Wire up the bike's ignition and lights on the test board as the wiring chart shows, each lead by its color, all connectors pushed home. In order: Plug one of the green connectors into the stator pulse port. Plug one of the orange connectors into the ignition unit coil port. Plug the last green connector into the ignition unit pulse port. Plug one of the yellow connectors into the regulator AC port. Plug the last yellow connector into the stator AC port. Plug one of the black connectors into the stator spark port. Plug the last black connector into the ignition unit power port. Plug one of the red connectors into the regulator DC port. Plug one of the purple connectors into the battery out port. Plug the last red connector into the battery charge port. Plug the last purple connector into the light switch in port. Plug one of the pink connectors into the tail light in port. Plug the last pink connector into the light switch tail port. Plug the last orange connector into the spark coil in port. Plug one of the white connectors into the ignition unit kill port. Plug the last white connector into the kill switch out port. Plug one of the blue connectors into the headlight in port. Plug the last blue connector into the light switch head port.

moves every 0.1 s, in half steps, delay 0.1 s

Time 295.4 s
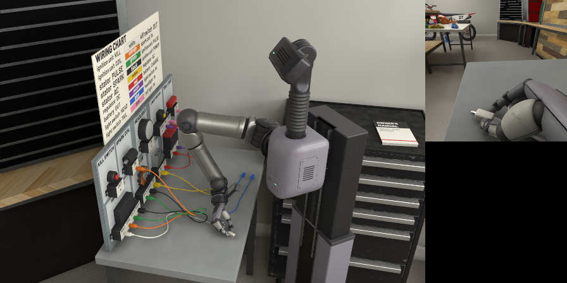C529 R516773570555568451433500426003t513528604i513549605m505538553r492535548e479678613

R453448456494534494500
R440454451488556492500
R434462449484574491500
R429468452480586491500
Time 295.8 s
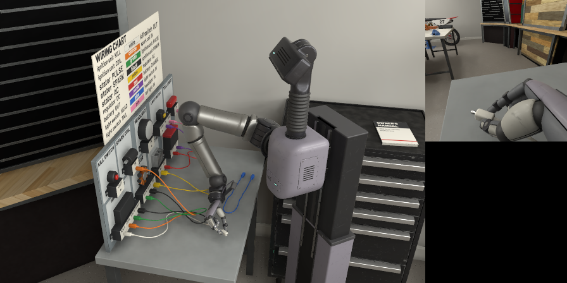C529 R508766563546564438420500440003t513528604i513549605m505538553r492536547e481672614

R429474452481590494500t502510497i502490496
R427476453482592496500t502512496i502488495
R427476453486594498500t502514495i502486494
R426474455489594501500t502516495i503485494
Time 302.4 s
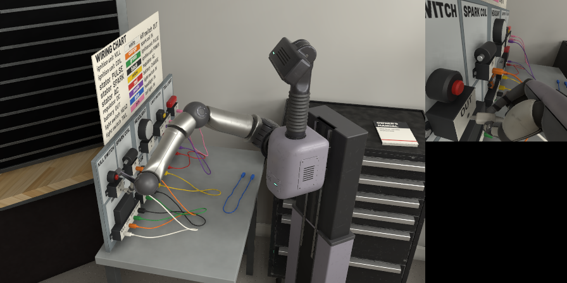C529 R429718562435571527538500593002t507528604i514548605m506537553r492536548e487658584

R493498502
R496498501
hold
hold
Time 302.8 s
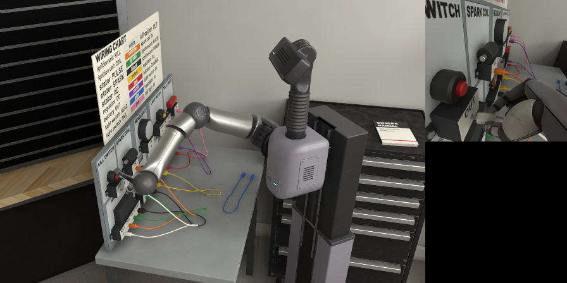C529 R428718563435571527538500593002t506529603i514548605m506537553r492536548e487659584

Ri501489496r499501499
Rt504512497i502487495
Rt504514496i503485494
Rt503516495i503483493
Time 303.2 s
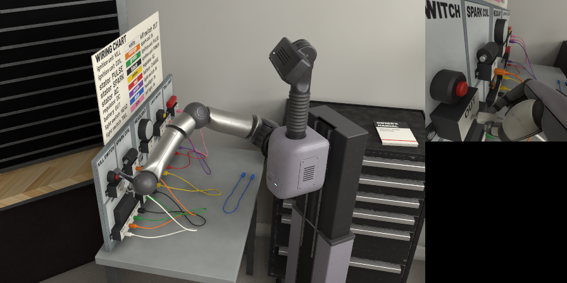C529 R428718563435571527538500593001t506529604i514548605m506537553r491537547e487659584

Rt503517494i502482492
Ri501481492
R499500497t506525489i503473485
R498500493500502500500t508532482i503466477
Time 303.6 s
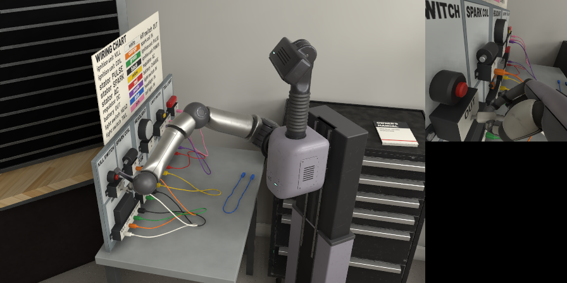C529 R428718563435571527538500593000t505531603i516548606m505537553r491537547e487659584

R495502490500506500500i505466476
R491502489500508500500t510533482i506465476
R489502488500508500500
R485502489500508500500t512532482
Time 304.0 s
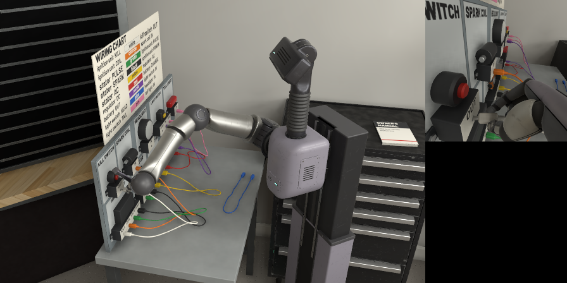C529 R428718563436571529541500591000t502533602i515547605m505537553r491537547e487660582

R483504488500508500500
hold
Rt515529484
hold
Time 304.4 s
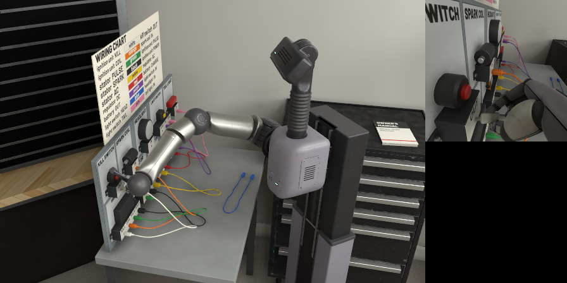C529 R427717563437571533546499589000t500535601i515547605m506537553r491537547e487663580

R490506491498498499500
hold
hold
R489508488
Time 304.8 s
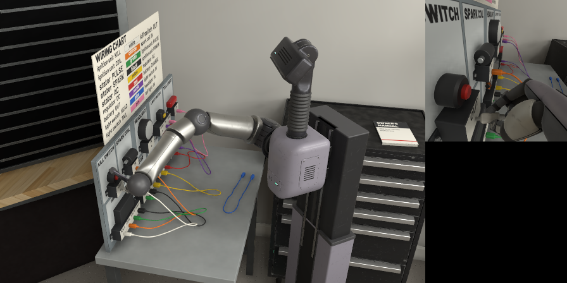C529 R427717563438571533546500589000t500535601i515547605m505537553r491537547e487663579

R490510484
R490512484
R490512484t516529484
hold
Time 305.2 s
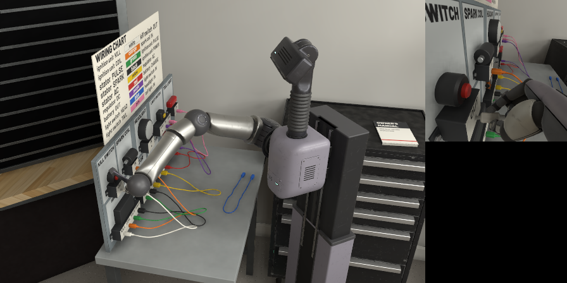C529 R427717562438571533546500589000t501534601i515548605m505537553r491537547e487664579

hold
hold
hold
R490508491
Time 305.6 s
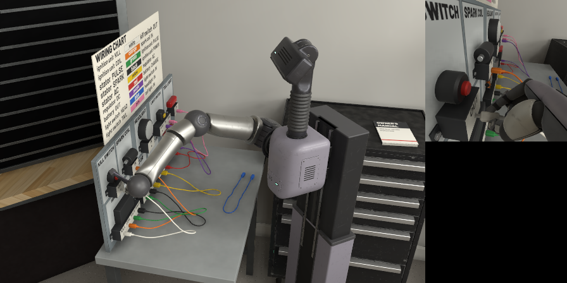C529 R427718561438571533546500589000t503534602i515549606m505537553r491537547e487664578

hold
hold
hold
hold
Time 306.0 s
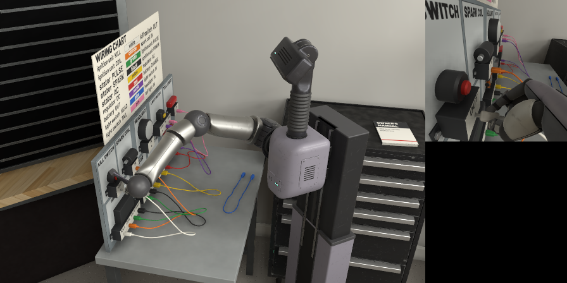C529 R427718561438571533546500589000t503534602i515549606m505537553r491537547e487664578

R486508491498500499500t514530484i507462475
R484510491498504499500
R482510492500506500500
R481510494500506500500
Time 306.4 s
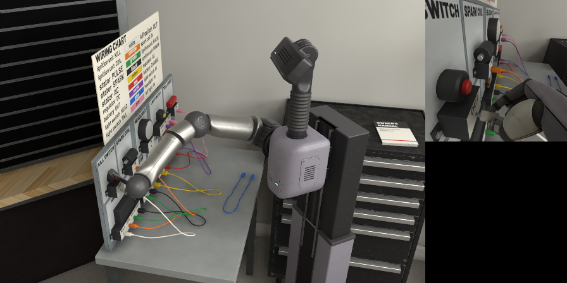C529 R427718561438571534548500588000t505533602i514550606m506537553r491537547e487665578

hold
hold
hold
hold
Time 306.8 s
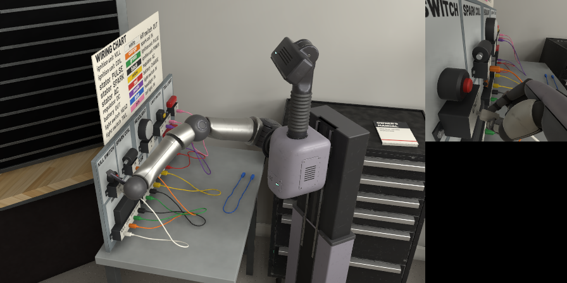C529 R426718561439571536550500586000t505533603i514550606m506537553r491537547e487667576

hold
hold
hold
hold
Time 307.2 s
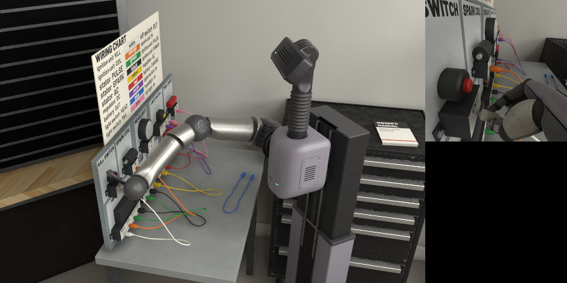C529 R426718561439571536550500586000t505533603i514550606m506537553r491537547e487667576

hold
hold
R485506500t511530484i508461474
R489504503
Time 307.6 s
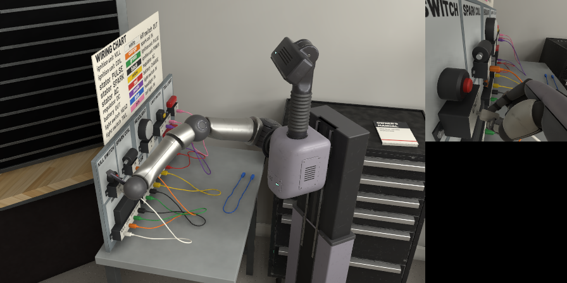C529 R426718561439571536550500586000t505533603i514550606m506537553r491537547e487667576

R491504503e504488499
R491504501e506488496
R492504499e506490494
R492504499
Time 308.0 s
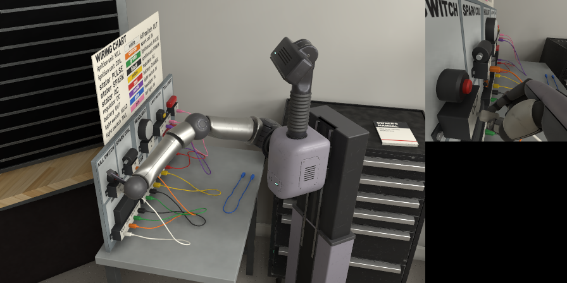C529 R426718561439571535550500587000t504533602i514550606m506537553r491537547e487666576

hold
hold
hold
hold
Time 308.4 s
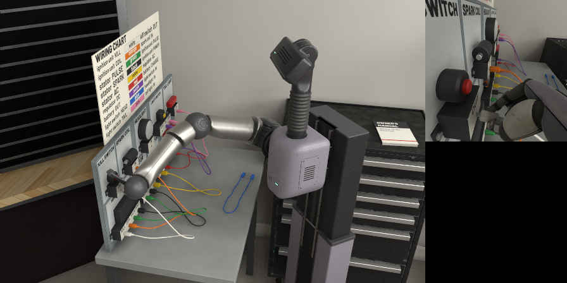C529 R427718561439571535550500587000t504533602i514550606m506537553r491537547e488665576

R488502498
R484500499
R481500500
R479500501
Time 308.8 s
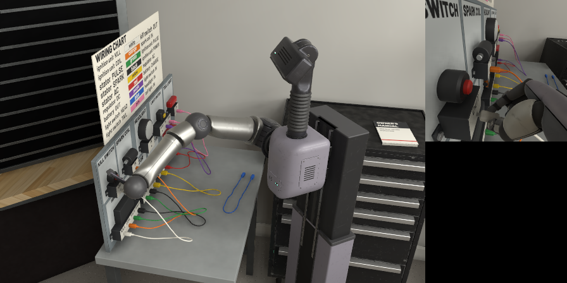C529 R426718561439571535550500587000t504533602i514550606m506537553r491537547e488665576

R479502500t512529484i508461473
hold
hold
hold
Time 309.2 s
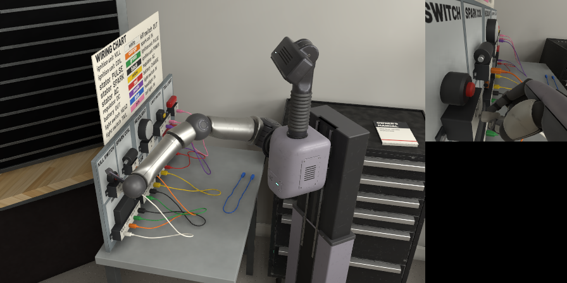C529 R426717561439571536550500586000t502534602i514550606m506537553r491537547e487666575

Rt514527486
hold
hold
R482508498
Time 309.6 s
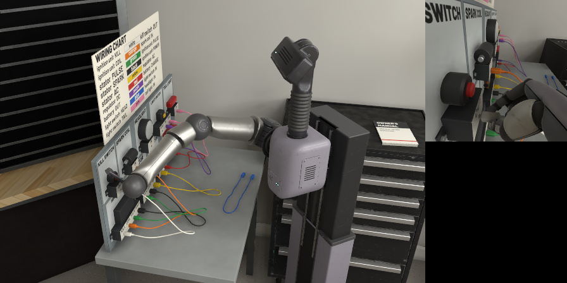C529 R426717561440571536550499586000t502534602i514550606m506537553r491537547e488666575

R480510498
R478510497t514530482i508462475
R475510498
hold
